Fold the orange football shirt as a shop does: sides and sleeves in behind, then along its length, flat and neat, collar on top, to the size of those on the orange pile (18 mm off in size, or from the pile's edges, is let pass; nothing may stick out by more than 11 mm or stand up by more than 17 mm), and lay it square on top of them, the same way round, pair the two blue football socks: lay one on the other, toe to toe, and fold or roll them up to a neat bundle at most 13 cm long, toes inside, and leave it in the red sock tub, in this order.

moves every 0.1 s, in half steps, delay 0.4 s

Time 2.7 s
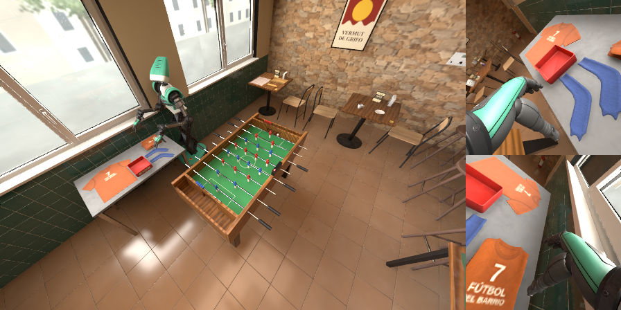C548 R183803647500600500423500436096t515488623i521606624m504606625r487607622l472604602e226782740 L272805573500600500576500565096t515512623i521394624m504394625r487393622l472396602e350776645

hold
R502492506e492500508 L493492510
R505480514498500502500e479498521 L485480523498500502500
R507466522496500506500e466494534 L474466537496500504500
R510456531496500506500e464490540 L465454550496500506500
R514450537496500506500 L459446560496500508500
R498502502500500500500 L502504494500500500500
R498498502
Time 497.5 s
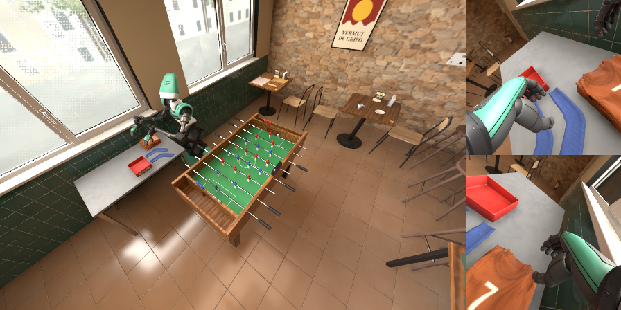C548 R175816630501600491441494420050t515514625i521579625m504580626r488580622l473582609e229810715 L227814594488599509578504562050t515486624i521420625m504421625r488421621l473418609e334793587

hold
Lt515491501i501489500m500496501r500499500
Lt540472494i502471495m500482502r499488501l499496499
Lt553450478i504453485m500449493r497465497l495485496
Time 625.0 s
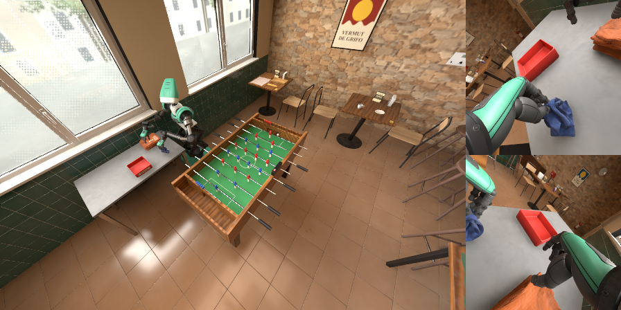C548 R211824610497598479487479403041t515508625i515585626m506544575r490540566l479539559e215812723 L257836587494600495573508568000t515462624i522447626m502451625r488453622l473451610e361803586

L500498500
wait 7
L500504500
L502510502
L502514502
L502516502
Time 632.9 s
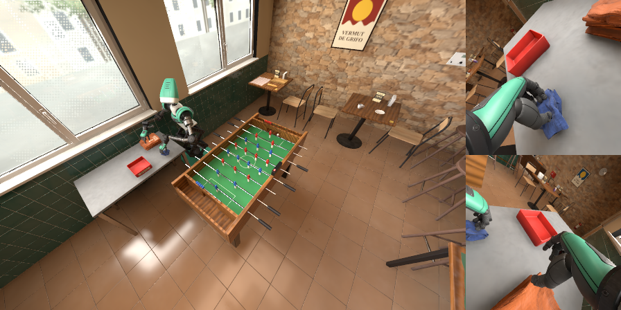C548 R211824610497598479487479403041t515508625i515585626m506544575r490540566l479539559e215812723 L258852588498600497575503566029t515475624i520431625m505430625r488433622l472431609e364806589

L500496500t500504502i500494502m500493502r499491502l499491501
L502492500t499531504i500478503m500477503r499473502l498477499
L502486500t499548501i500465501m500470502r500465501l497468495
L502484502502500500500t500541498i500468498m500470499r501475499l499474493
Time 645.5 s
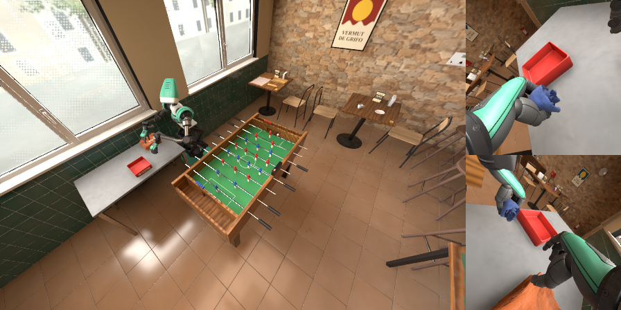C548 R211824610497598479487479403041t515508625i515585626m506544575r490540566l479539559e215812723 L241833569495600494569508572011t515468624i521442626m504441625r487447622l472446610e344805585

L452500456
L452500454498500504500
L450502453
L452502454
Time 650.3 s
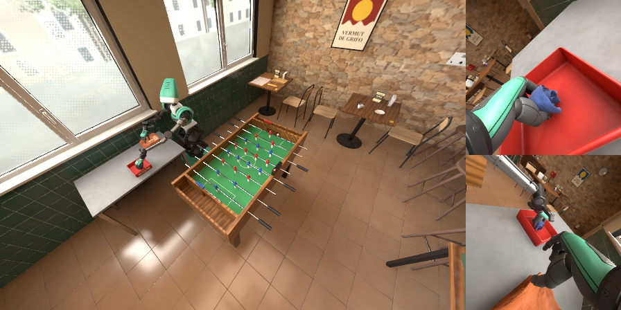C548 R211824610497598479487479403041t515508625i515585626m506544575r490540566l479539559e215812723 L203855532491599490568514572024t515473625i521435627m504434627r487438624l470438612e295792598

L500498500t500499500r500495499l501498499
Lt500493502l500497499
hold
L500498500502500498500
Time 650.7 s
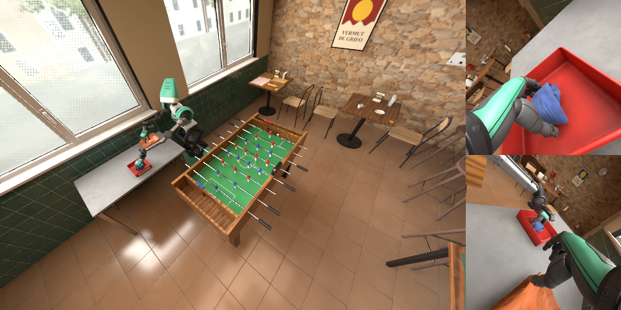C548 R211824610497598479487479403041t515508625i515585626m506544575r490540566l479539559e215812723 L203855532492599491568512572093t515511623i521402625m504403626r488404622l472405607e294791598

hold
L498496502t500499500
hold
L502498500
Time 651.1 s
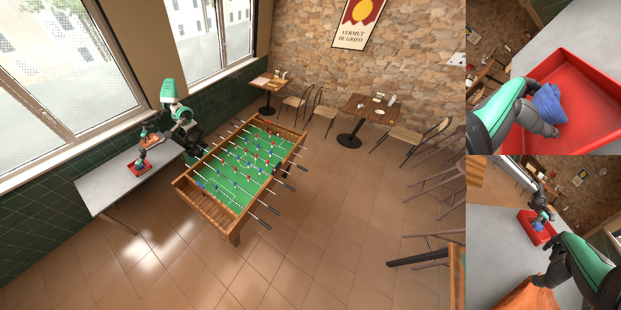C548 R211824610497598479487479403041t515508625i515585626m506544575r490540566l479539559e215812723 L203855532492599491568512572090t515507624i521402625m504402625r488401622l472402605e294791598

L502498498
L500498498502500498500
hold
hold
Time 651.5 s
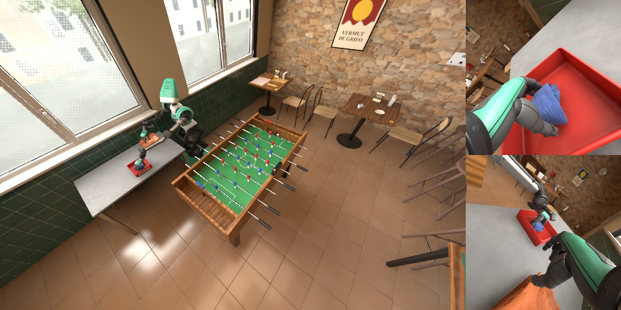C548 R211824610497598479487479403041t515508625i515585626m506544575r490540566l479539559e215812723 L203854532492599492568511572088t515505624i521402625m504402625r488401622l472401605e293790598

hold
hold
hold
L500492502498502502500t500501500i500499500m500499500r500499500l500499499
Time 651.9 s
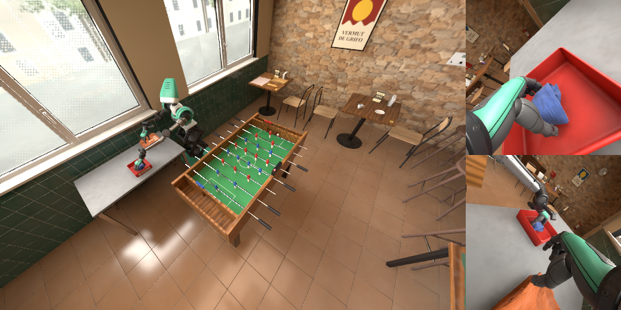C548 R211824610497598479487479403041t515508625i515585626m506544575r490540566l479539559e215812723 L203854532493600493569510572088t515505624i521402625m504402625r488401622l472401605e290787600

L500486502t500506499i500496500m500493500r500493500l500495497
L504484500t500507499i500495500m500492500l500494497
L502478502498500502500i500494499r500494500
L502474502
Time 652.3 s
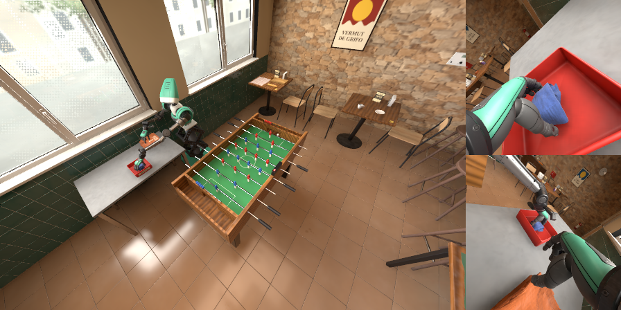C548 R211824610497598479487479403041t515508625i515585626m506544575r490540566l479539559e215812723 L203854532493599493569510572088t515505624i521402625m504402625r488401622l472401605e292789598

L502470504500500502500
L502466504500500502500
L504466504
L506466504498500502500
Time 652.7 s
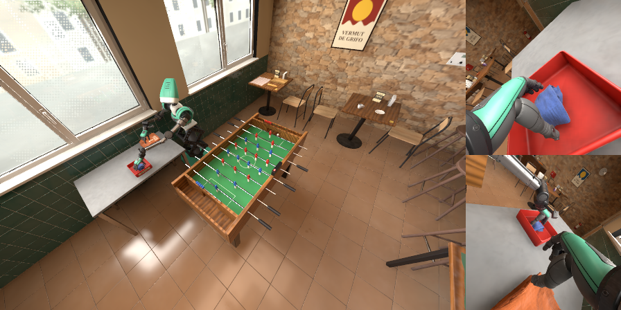C548 R211824610497598479487479403041t515508625i515585626m506544575r490540566l479539559e215812723 L203850532492599491569512572096t515512623i521395625m504394625r488394622l472396602e298793595

L506466504
L508468506
L508470508
L509472510
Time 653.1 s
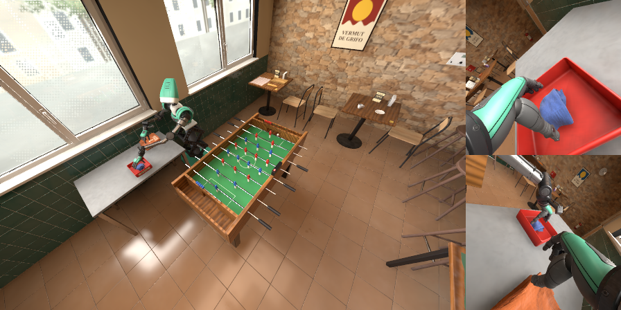C548 R211824610497598479487479403041t515508625i515585626m506544575r490540566l479539559e215812723 L203843533491599490568513572096t515512623i521394624m504394625r488393622l472396602e303794592

L511474511498502502500
L513478511
L513480511
L509484510
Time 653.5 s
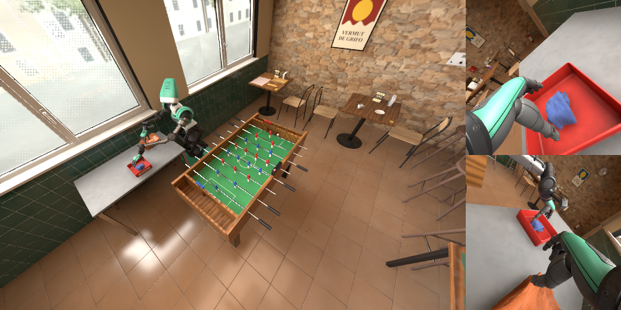C548 R211824610497598479487479403041t515508625i515585626m506544575r490540566l479539559e215812723 L205836534490599490568515572096t515512623i521394624m504394625r488393622l472396602e306795590

L508488508
hold
L502496502
hold
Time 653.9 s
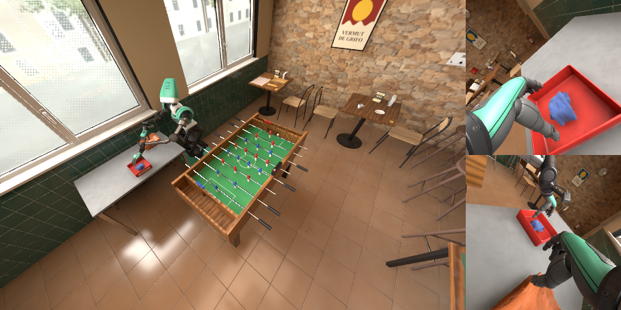C548 R211824610497598479487479403041t515508625i515585626m506544575r490540566l479539559e215812723 L208832536489599488569516571096t515512623i521394624m504394625r488393622l472396602e311797588

hold
L492502492502498498500
L483506481504498496500
L477510477506500494500
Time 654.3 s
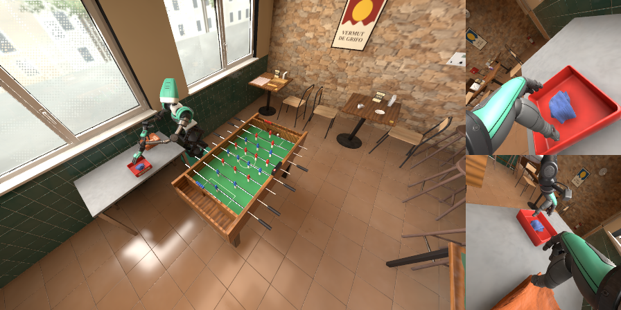C548 R211824610497598479487479403041t515508625i515585626m506544575r490540566l479539559e215812723 L208830537489599489569516571096t515512623i521394624m504394625r488393622l472396602e312797588

L477516477508500492500
L479520481508500492500
L483524483506498494500
L489524487504498496500
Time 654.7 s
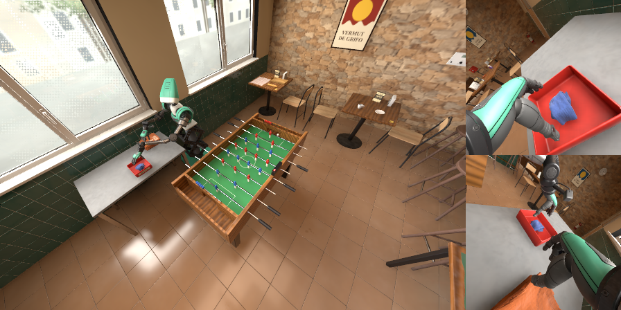C548 R211824610497598479487479403041t515508625i515585626m506544575r490540566l479539559e215812723 L206832535491599491568513572096t515512623i521394624m504394625r488393622l472396602e305793590

L494522494502500496500
L500514498
hold
L502502498
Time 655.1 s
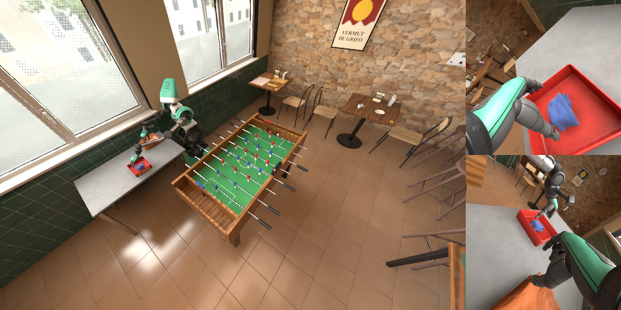C548 R211824610497598479487479403041t515508625i515585626m506544575r490540566l479539559e215812723 L202836531496600497569505572096t515512623i521394624m504394625r488393622l472396602e292782596

hold
hold
L500500500
R500496500 L500508500e504514496
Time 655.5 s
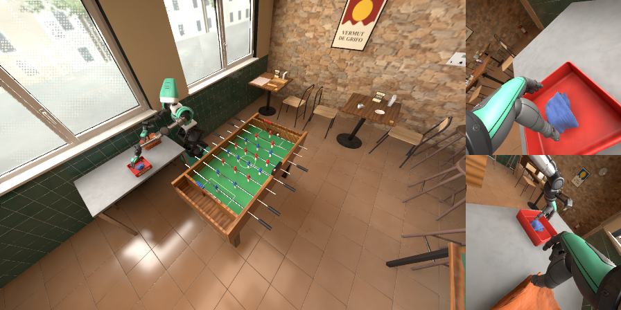C548 R210824610497598479487479403041t515508625i515585626m506544575r490540566l479539559e215812723 L202839531498600498569503572096t515512623i521394624m504394625r488393622l472396602e288778598

Re494512494 L500518500e515544487
Re490522492 L502530498e521568481
Re487526489 L500532496e519576483
R500498500e485530487 L500532498e515578487
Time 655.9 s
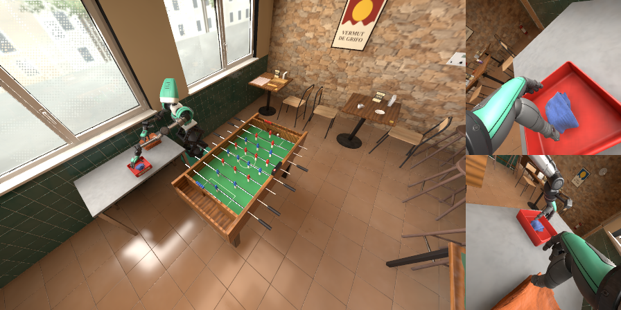C548 R211824610497598479487479403041t515508625i515585626m506544575r490540566l479539559e214812723 L202839531498600497569504572096t515512623i521394624m504394625r488393622l472396602e288778598

Re485528485 L500530500e511572489
R502498502e487526487 L502524500e506560492
R502498500e489518489 L500514500e502544498
R500500500e494510494 L500502500e500526502
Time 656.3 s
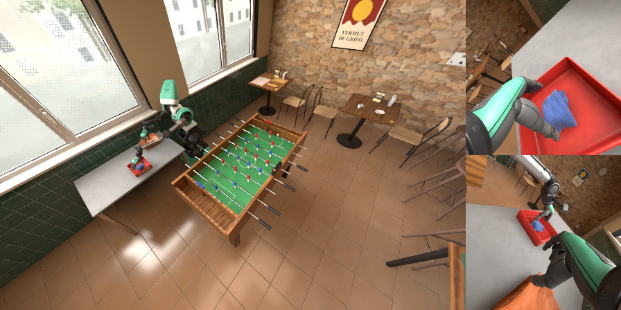C548 R211824610497598479487479403041t515508625i515585626m506544575r490540566l479539559e212817720 L202846531498600498569503572096t515512623i521394624m504394625r488393622l472396602e292794595

Le498510504
hold
hold
hold
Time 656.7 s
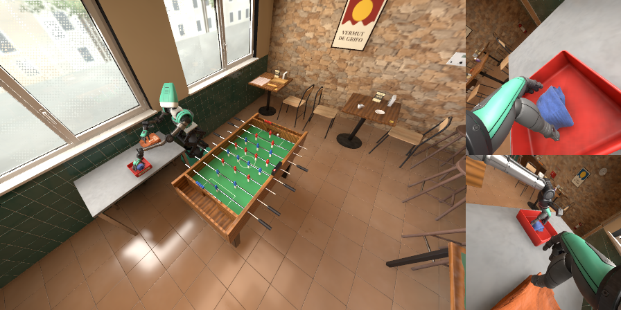C548 R211824610497598479487479403041t515508625i515585626m506544575r490540566l479539559e210821718 L202850530497600498569503572096t515512623i521394624m504394625r488393622l472396602e293804594

hold
L500506500
L500512500
L500518500
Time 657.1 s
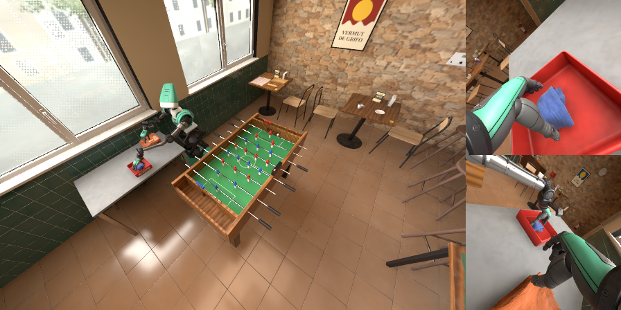C548 R211824610497598479487479403041t515508625i515585626m506544575r490540566l479539559e210821718 L202850531498600498569503572096t515512623i521394624m504394625r488393622l472396602e293804594

L502522500
L500520500
L500516500500500498500
L500506500
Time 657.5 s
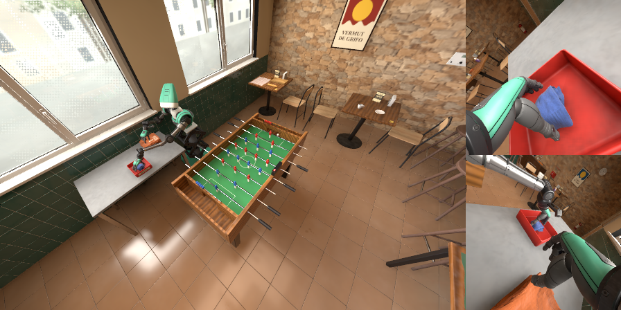C548 R210824610497598479487479403041t515508625i515585626m506544575r490540566l479539559e210822718 L202852531498600498569503572096t515512623i521394624m504394625r488393622l472396602e292804595

L500502500
hold
hold
hold
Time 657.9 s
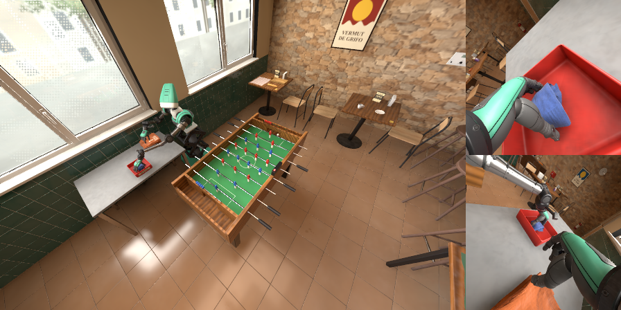C548 R210824610497598479487479403041t515508625i515585626m506544575r490540566l479539559e210822718 L202856530498600498569503572096t515512623i521394624m504394625r488393622l472396602e291803595

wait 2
L500502500
hold
L500502502
hold
L502502500
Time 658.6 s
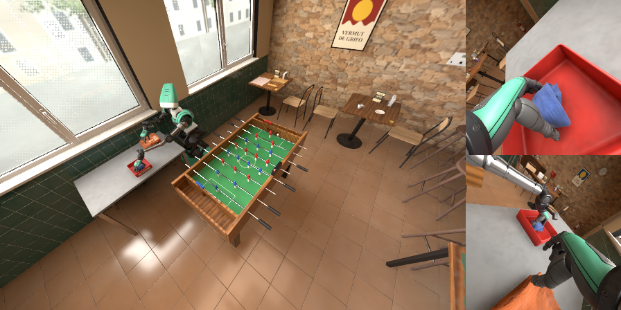C548 R210824610497598479487479403041t515508625i515585626m506544575r490540566l479539559e210822718 L202856530498600498569503572096t515512623i521394624m504394625r488393622l472396602e291803595

hold
hold
L500502500
hold
hold
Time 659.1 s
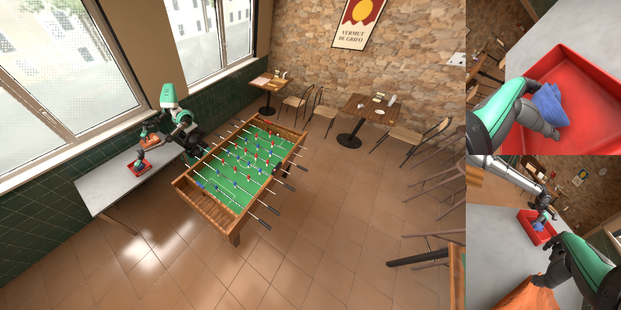C548 R210824610497598479487479403041t515508625i515585626m506544575r490540566l479539559e210822718 L202857531498600498569503572096t515512623i521394624m504394625r488393622l472396602e291803595

Lt499498500i500502500m500503500r500502500l500501501
Lt500493501i500507501m500508500r500508500l500505503
Lt500488501i500512501m500513500r500512500l500509505
Lt500484501i500514500m500513500r500511500l500510505
Lt500485501i500512500m500513500r500511500l500510504
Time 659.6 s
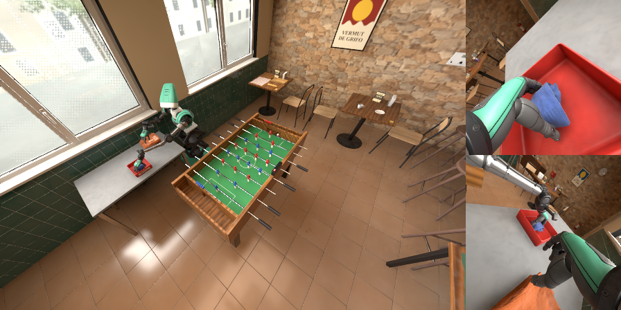C548 R211824610497598479487479403041t515508625i515585626m506544575r490540566l479539559e210822718 L202857530498600498569503572096t515512623i521395624m504394625r488393622l472396602e291803595

Lt500485500i500512500m500513500r500511500l500510503
Lt500485500i500513500m500512500r500511500l500510501
L500502498t500485500i500512500m500512500r500511500l500512500
Lt500486500i500512500m500512500r500512500l500511500
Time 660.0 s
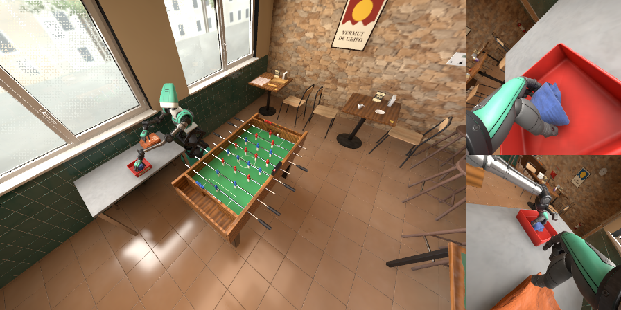C548 R211824610497598479487479403041t515508625i515585626m506544575r490540566l479539559e210822718 L202856531499600498569502572075t515500624i521411625m504408625r488407622l472407608e291802595

Lt500488500i500512500m500512500r500512500l500512500
L500502500t500490500i500511500m500511500r500512500l500512500
Lt500490500i500505500m500504500r500506500l500505500
Lt500490500i500504500m500504500r500506500l500504500
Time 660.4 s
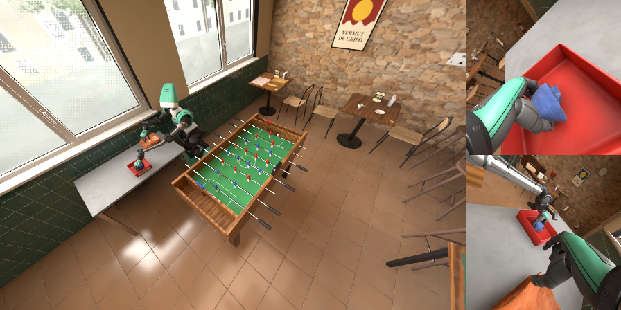C548 R211824610497598479487479403041t515508625i515585626m506544575r490540566l479539559e210822718 L202856531499600498569502572050t515488624i521423625m504421625r488419622l472420609e291802595

Lt501495499i500504499r500507500l500505500
Lt502480494i500514496m500508498r500508500l500507500
Lt504466486i499521492m500512496r500508500l501507500
hold
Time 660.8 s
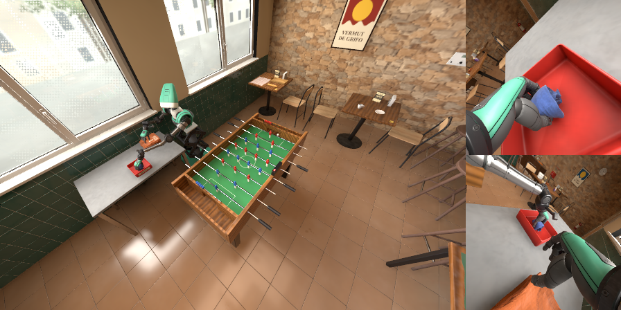C548 R211824610497598479487479403041t515508625i515585626m506544575r490540566l479539559e210822718 L202856531499600498569502572029t515477624i521434625m504432625r488432622l472431609e291803595

Lt502480492i499514495m500507498r500504499l500504500
Lt501487496i500512497m500504500
Lt501491498i500511498r500503500l500503500
L500500500t500494499i500510498r500504500l500503500
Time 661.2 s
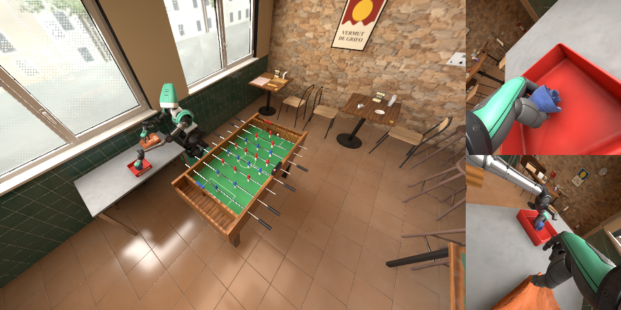C548 R210824610497598479487479403041t515508625i515585626m506544575r490540566l479539559e210822718 L202857531499600498569502572007t516463620i520442623m504440623r488440622l472438609e291803595

L500502500t500497500i500508498m501503500r500504500l500504500
Lt500498500i500507498r500504500
Lt500499500i500505499
Lt500499500m500501500
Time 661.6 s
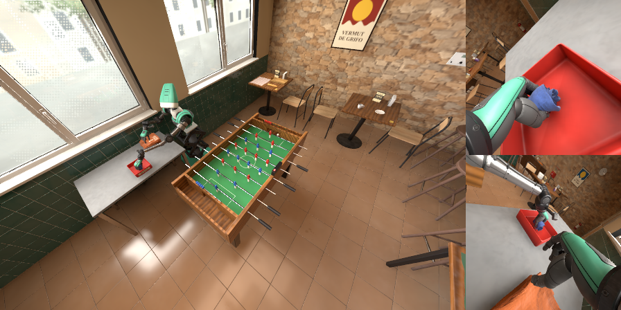C548 R211824610497598479487479403041t515508625i515585626m506544575r490540566l479539559e210822718 L202856530498600498569503572008t516465622i520441625m504441624r487444622l472443609e291803595

Lt499502501i500502500l500501500
Lt499502501m499500500
hold
Lr500501499
hold
L502502500
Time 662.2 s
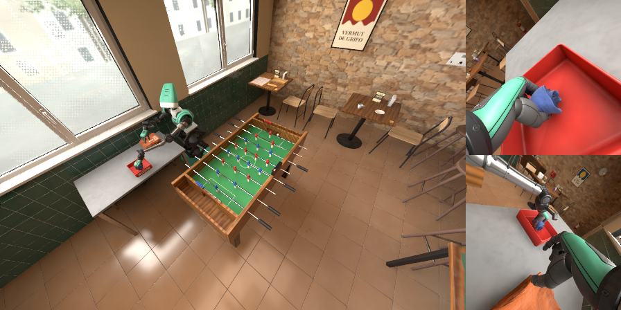C548 R211824610497598479487479403041t515508625i515585626m506544575r490540566l479539559e210822718 L202856530498600498569503572013t515470624i521442626m504442625r487447622l472446609e291803595

Lr500501500
Ll501501500
hold
hold
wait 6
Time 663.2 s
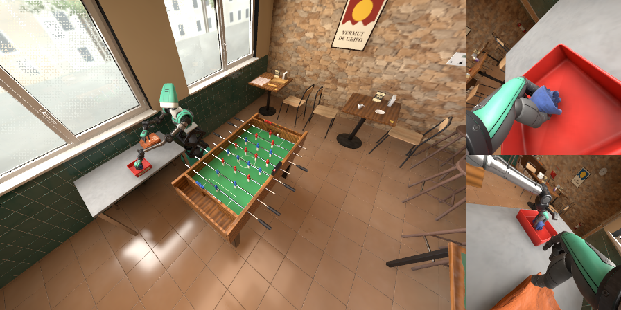C548 R210824610497598479487479403041t515508625i515585626m506544575r490540566l479539559e210822718 L202856530498600498569503572013t515470624i521442626m503442625r487448622l473447609e291803595

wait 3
L502494500l500499500
L502488502t500498500i500501499m501499500r500497500l499496500
L502482502t500496500i500498500m501498500r500492500l501494500
R502498500 L502478502i500497500m500497500r500492500l500493500
L502480502t500496500m500498500r500493500l500493500
L502484502t500496499i500499499r500497500
L502490502
Lt499496499
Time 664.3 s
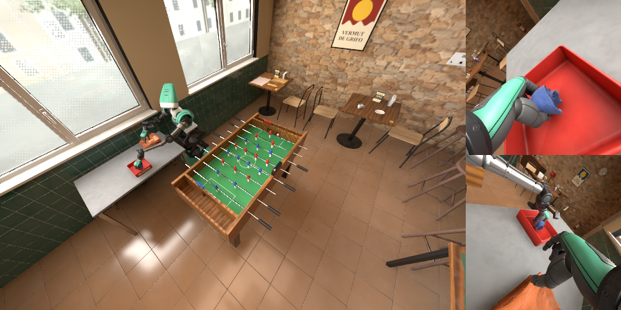C548 R210824610497598479487479403041t515508625i515585626m506544575r490540566l479539559e210822718 L202853531498600498569503572015t515470625i521440626m504440625r487443622l473443609e292804595

hold
Lt500496500r500504500l500504500
Lt501493498i500504499m500502499
Re514516491 Lt501490497i500506499m500503499r500504500
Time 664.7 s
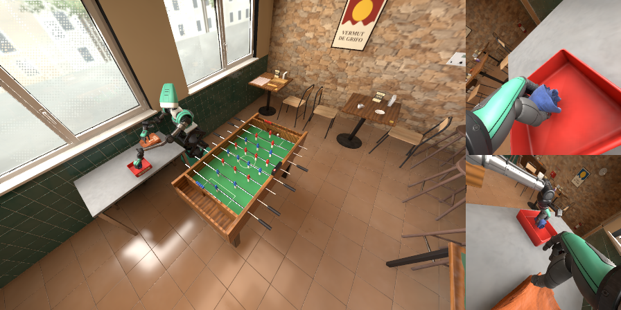C548 R211824610497598479487479403041t515508625i515585626m506544575r490540566l479539559e210822718 L203851531498600498569503572014t515468624i521438625m504439625r487439622l472437609e293805595

Re531532482 Lt501492498i500505499l500502500
Re539538476 Lt500495498
Re531528480 Lt500496499i500503499r500501500
Lt500498500r500502500
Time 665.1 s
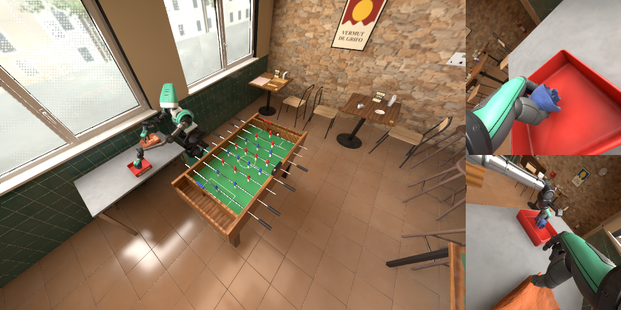C548 R211824610497598479487479403041t515508625i515585626m506544575r490540566l479539559e211823717 L203851531498600498569503572010t515464623i521438625m504439625r487442622l472441609e293805595

Lt500499500i500502500m500501500
Lt500499500
Li500501500l500501500
Lt500499500
